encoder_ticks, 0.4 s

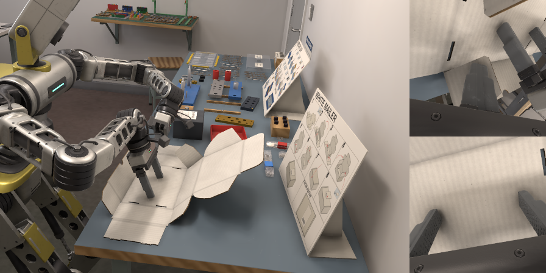R joints 80 31 -89 118 60 -89 87, 421 -74 17, 36 0 -93, -1 -100 0, 100. L joints 72 47 -78 108 110 -63 56, 385 49 52, -16 -66 -74, 12 -75 65, 0. Torso joints 356. Base. Camera 654 -1107 677, -8 90 -43, 99 12 7
2961,2402,1031,3387,2730,1036,3043,100,2867,2578,1161,3280,3295,1331,2689,0,356,0,0,2048

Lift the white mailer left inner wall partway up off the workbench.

2949,2402,1022,3375,2723,1052,3036,100,2965,2593,1143,3208,3235,1153,2655,19,355,0,0,2048
